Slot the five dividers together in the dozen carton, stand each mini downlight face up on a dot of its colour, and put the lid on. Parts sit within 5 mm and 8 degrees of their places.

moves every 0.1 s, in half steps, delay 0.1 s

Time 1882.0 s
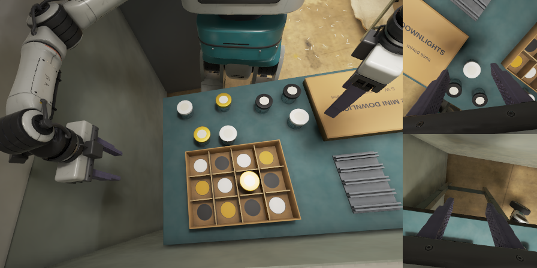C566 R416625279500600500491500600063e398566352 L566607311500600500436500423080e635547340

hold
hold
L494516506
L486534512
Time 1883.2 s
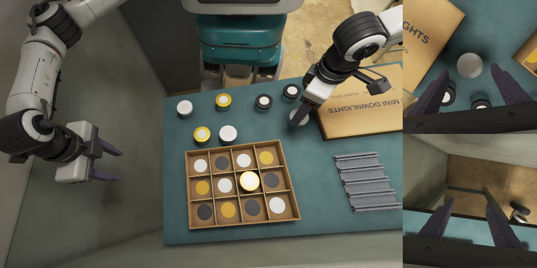C566 R416625279500600500491500600063e398566351 L555637320501600500436501423080e627549329

L498520500e496506494
hold
hold
hold
L506484496
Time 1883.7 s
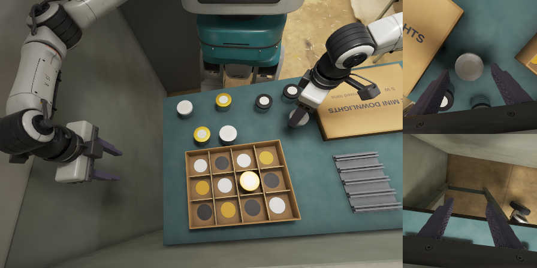C566 R416625279500600500491500600063e398566351 L555641320500600500436500423080e626550327

L512466492
L518446486
L524430480
L528414476
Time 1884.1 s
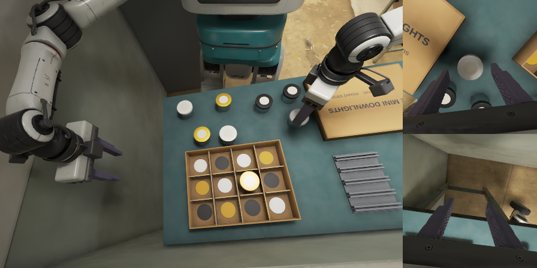C566 R416625279500600500491500600063e398566352 L557634318500600500436500423080e629550331

L530406473
L530412475e514484528
L526426480e508484520
L520446486e504488512
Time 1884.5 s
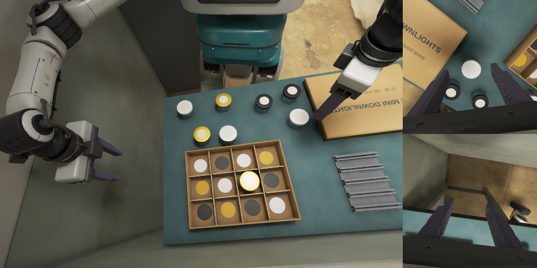C566 R416625279500600500491500600063e398566352 L563615313499600500436499423080e634547339

L512464490
L506482494
hold
L500500500
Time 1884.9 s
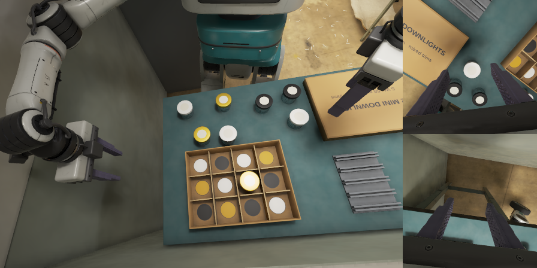C566 R416625279500600500491500600063e398566352 L566606310500600500436500423080e635546341

hold
L498502500
L494516504
L486532512
L478552518
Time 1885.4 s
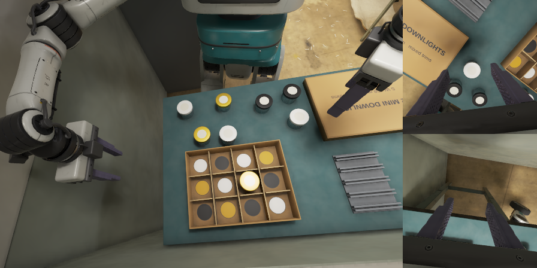C566 R416625279500600500491500600063e398566352 L566607311500600500436500423080e635546340

L470570525
L466584529e482504472
L464592529e475504464
L470586525e477510464
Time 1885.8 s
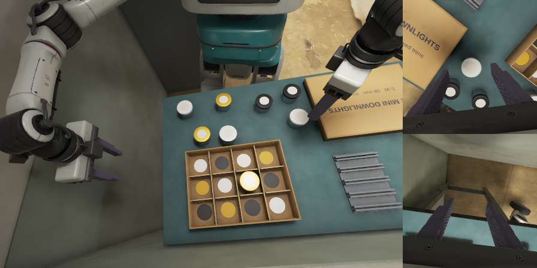C566 R416625279500600500491500600063e398566352 L560622316501600500436500423080e632547335

L480574518e481512470
L488556510e486514478
L494538504
L498518500
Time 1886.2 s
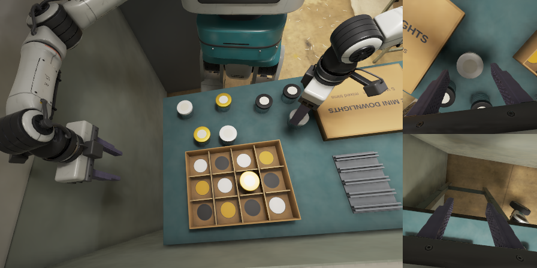C566 R416625279500600500491500600063e398566351 L555638320500600500436500423080e626549328

L500506500
L500500500
hold
L500496500
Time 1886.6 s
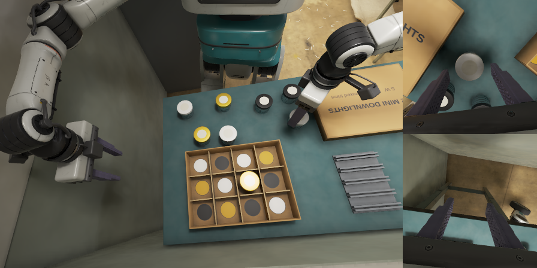C566 R416625279500600500491500600063e398566351 L555641320500600500436500423080e626550327

L506484496
L510470490
L516448484
L524430482
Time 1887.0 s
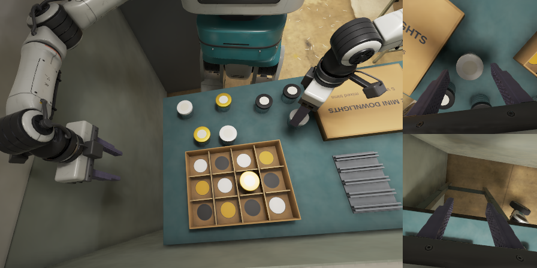C566 R416625279500600500491500600063e398566351 L556637319500600500436500423080e628550329

L530414477
L532406473e525484538
L530412475e517482530
L526424480
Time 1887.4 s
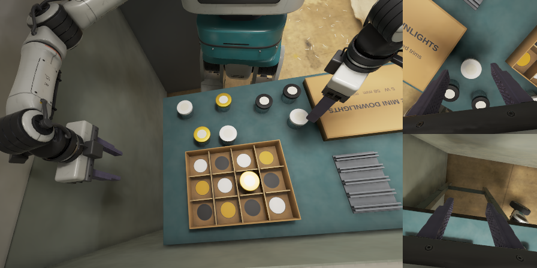C566 R416625279500600500491500600063e398566351 L562619314499600500436499423080e634548337

L518444484
L512464490
L506482494
hold
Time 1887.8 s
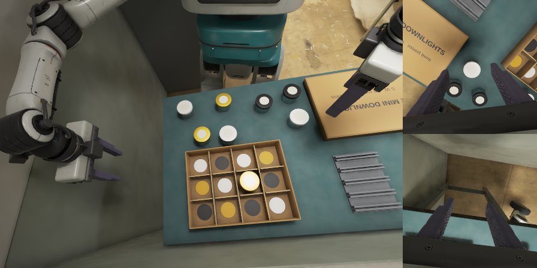C566 R416625279500600500491500600063e398566351 L566606311500600500436500423080e635546340

hold
hold
hold
L494516506
L486534512
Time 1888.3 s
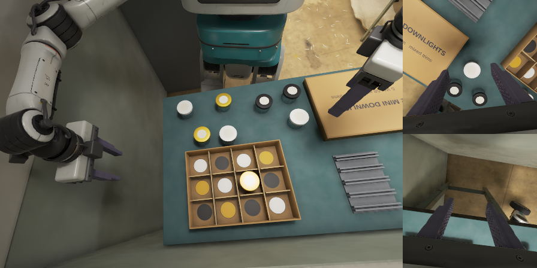C566 R416625279500600500491500600063e398566352 L566606310500600500436500423080e635545340

L478554518
L470570525e490504480
L466584529e484502474
L466592529e475506464
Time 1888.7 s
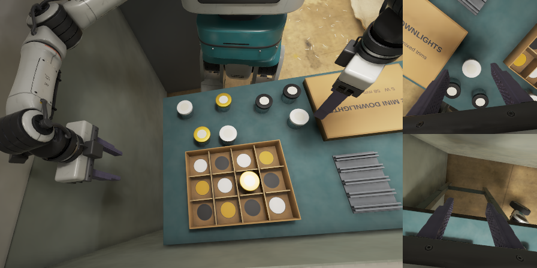C566 R416625279500600500491500600063e398566352 L562617314500600500436500423080e633546337

L470586525e475512462
L478574518e475514466
L488556510
L494538504
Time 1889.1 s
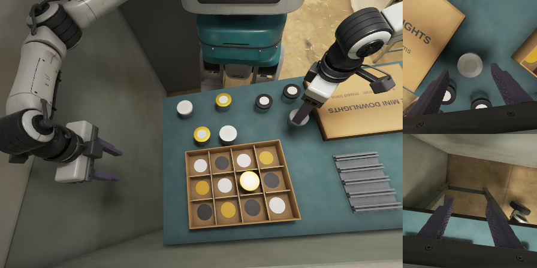C566 R416625279500600500491500600063e398566351 L556636319501600500436501423080e627548329

L498520500e500518494
hold
hold
hold
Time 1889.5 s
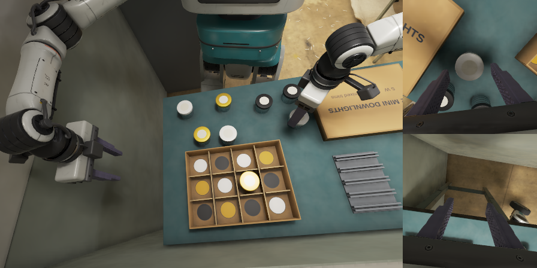C566 R416625279500600500491500600063e398566351 L555641320500600500436500423080e626551327

L506484496
L512466492
L518446486
L522430480
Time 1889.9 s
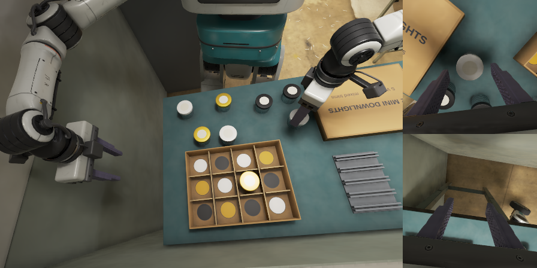C566 R416625279500600500491500600063e398566352 L556637319500600500436500423080e628551329

L528414476
L532406473e525484538
L530412477e517484530
L526424480e510486520
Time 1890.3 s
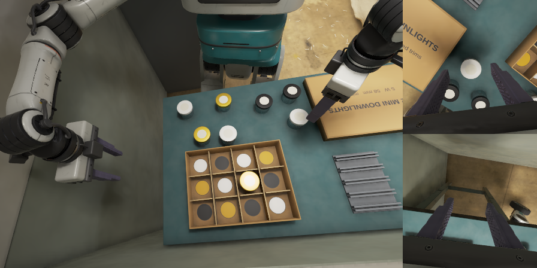C566 R416625279500600500491500600063e398566352 L562619314499600500436499423080e634548337

L520446484
L512464490
L506482496
hold
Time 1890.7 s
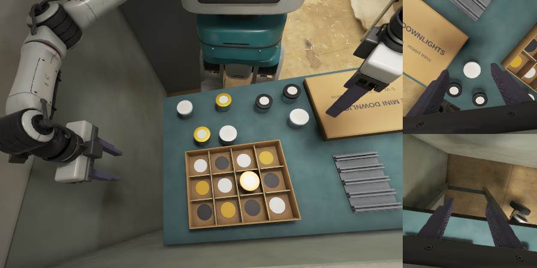C566 R416625279500600500491500600063e398566352 L566606311500600500436500423080e635546340

hold
hold
L494516504
L486534510
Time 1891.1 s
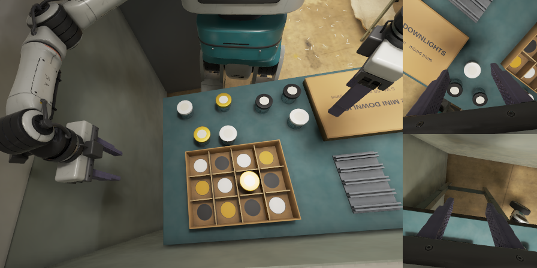C566 R416625279500600500491500600063e398566352 L566606310500600500436500423080e635546340

L476554518
L470570525
L466584529e484508472
L466592529e477504466
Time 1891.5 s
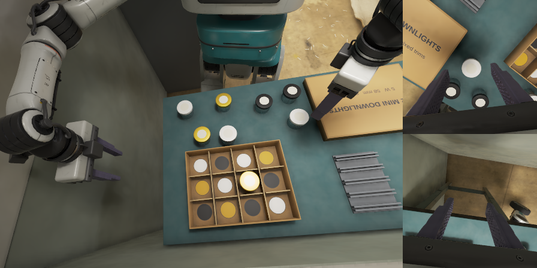C566 R416625279500600500491500600063e398566351 L561619315501600500436500423080e633548337

L470586525
L478574518
L488556510
L494538504
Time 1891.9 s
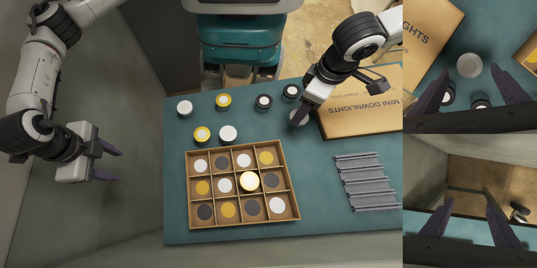C566 R416625279500600500491500600063e398566351 L555637320501600500436501423080e627549329

L498520502
L500506500
hold
hold
L504484496
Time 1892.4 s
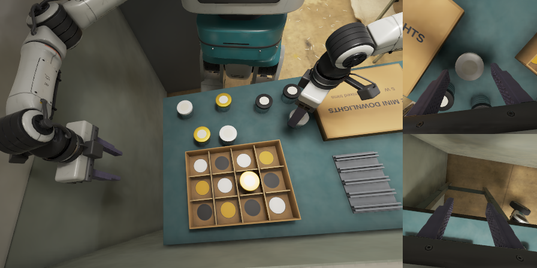C566 R416625279500600500491500600063e398566352 L555641320500600500436500423080e626552327

L512466490
L518446484
L524430482e525484536
L528414476e527482540
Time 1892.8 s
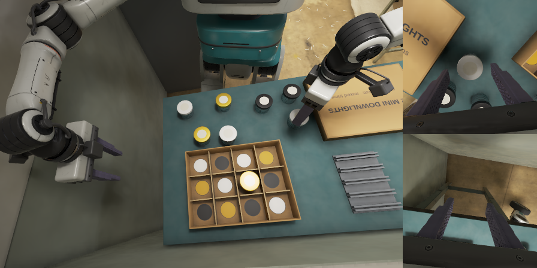C566 R416625279500600500491500600063e398566352 L557634318500600500436500423080e629550331

L532406473e523486536
L530412475e516488528
L526426480e510486520
L518446486
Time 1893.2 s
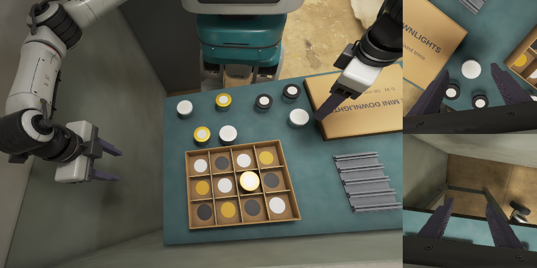C566 R416625279500600500491500600063e398566352 L563615313499600500436499423080e634547339

L512464490
L506482494
hold
L500500500
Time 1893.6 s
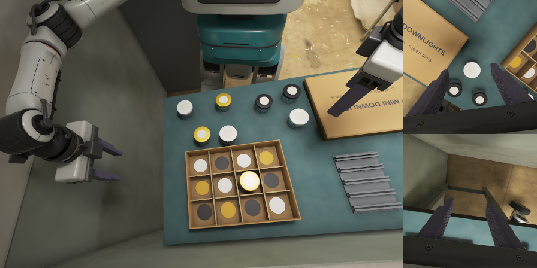C566 R416625279500600500491500600063e398566352 L566606310500600500436500423080e635546340

hold
L500502502
L494516504
L486532510
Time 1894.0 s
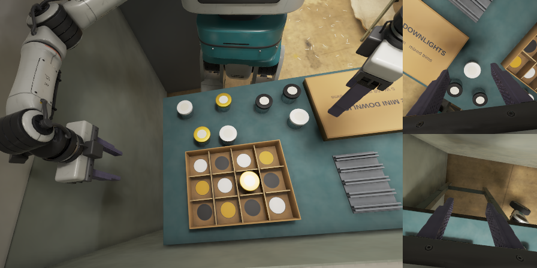C566 R416625279500600500491500600063e398566352 L566606310500600500436500423080e635546340

L478552518
L470570525
L466584529
L464592529e477506464
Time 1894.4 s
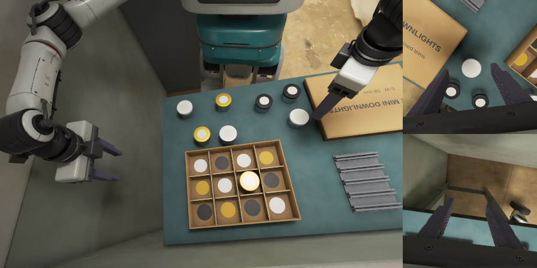C566 R416625279500600500491500600063e398566351 L561619315500600500436500423080e633547337

L470586525498500502500e475508466
L478574518e479512470
L488556510
L496538504
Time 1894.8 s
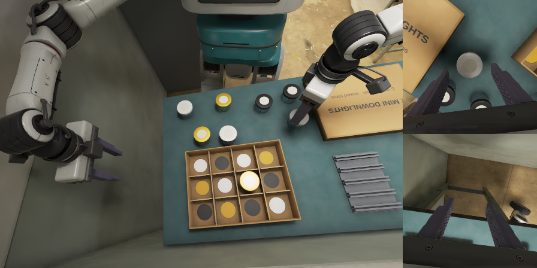C566 R416625279500600500491500600063e398566351 L555637320500600499436500423080e627549329

L498520502
hold
hold
hold
hold
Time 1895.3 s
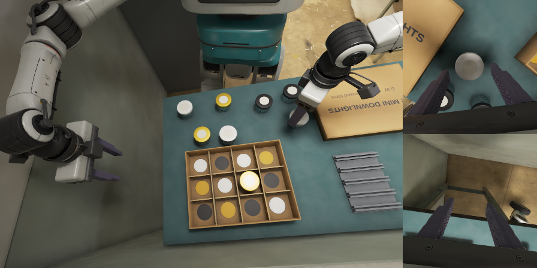C566 R416625279500600500491500600063e398566352 L555641320500600499436499423080e626551327

L506484494
L512466490
L518448486
L524430482
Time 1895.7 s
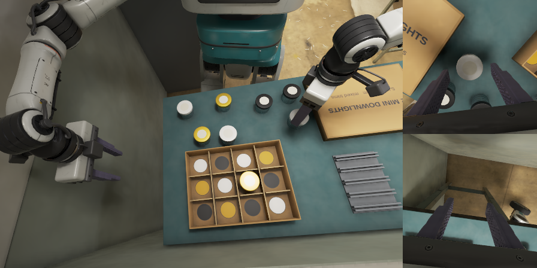C566 R416625279500600500491500600063e398566352 L556636319500600499436499423080e628550329

L528414476
L532406473e519482536
L530412477
L526424480502500498500
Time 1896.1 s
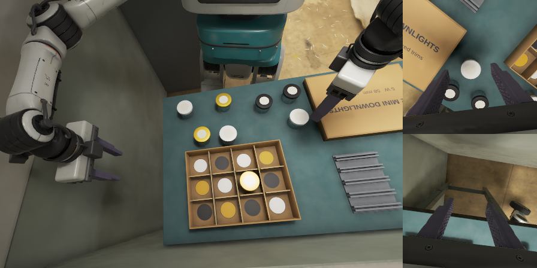C566 R416625279500600500491500600063e398566352 L563617313499600499436499423080e634548338

L520444484
L512464490
L506484496
hold
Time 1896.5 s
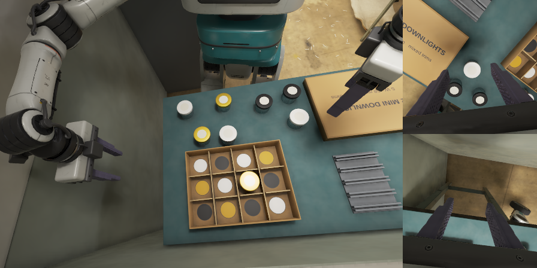C566 R416625279500600500491500600063e398566352 L566606310500600500436500423080e635546340

hold
L492514504
L486532510
L478554518
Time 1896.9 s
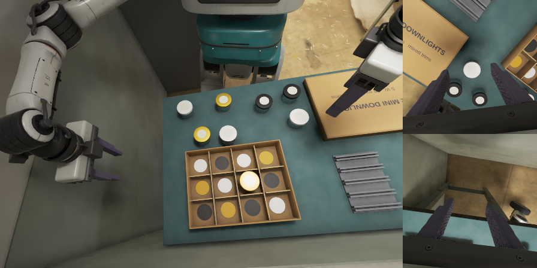C566 R416625279500600500491500600063e398566351 L565608311500600500436500423080e635546340

L470572525e488502480
L466586529e482502472
L466590529e475508464
L470586525e475514462
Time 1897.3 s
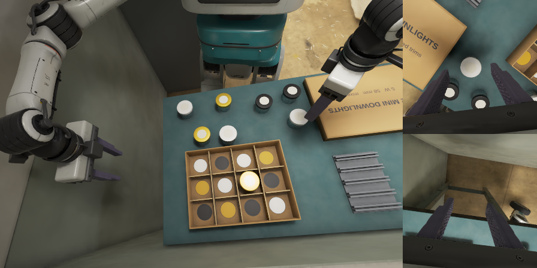C566 R416625279500600500491500600063e398566351 L559624316501600500436500423080e632547335

L478574518e477514468
L488556510e486514478
L494538504e496510488
L498520502
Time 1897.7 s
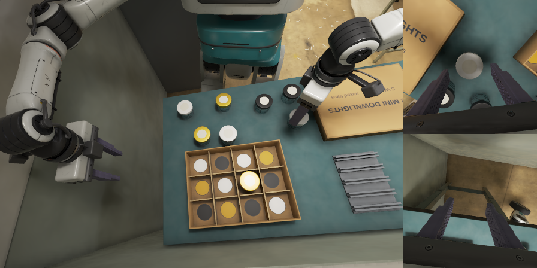C566 R416625279500600500491500600063e398566351 L555639320500600500436500423080e626550328

hold
hold
hold
L506484496
L512468490
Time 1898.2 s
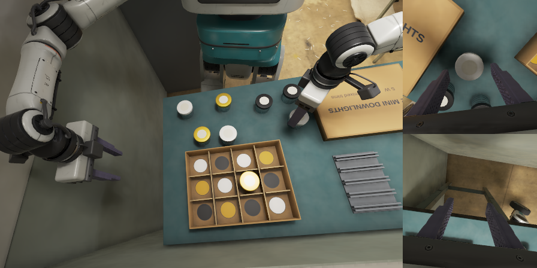C566 R416625279500600500491500600063e398566352 L555641320500600500436500423080e626550327

L518446484
L524430480
L528414476
L532406473
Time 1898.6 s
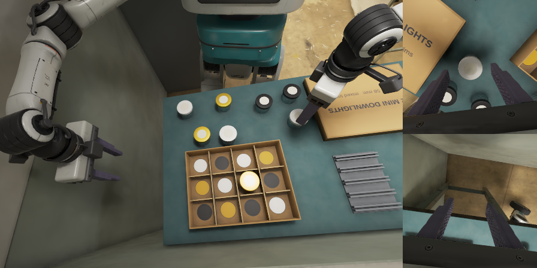C566 R416625279500600500491500600063e398566352 L559630317500600500436500423080e631549333

L530412477e517484530
L526424480
L518444484
L512464490
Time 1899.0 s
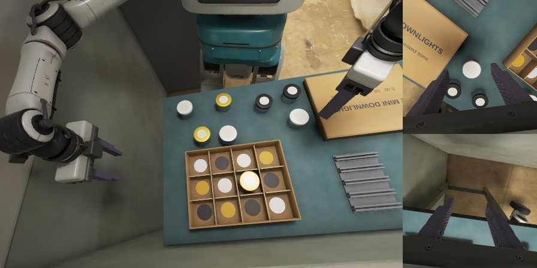C566 R416625279500600500491500600063e398566352 L565611312499600500436499423080e635547340

L506482494
hold
hold
hold
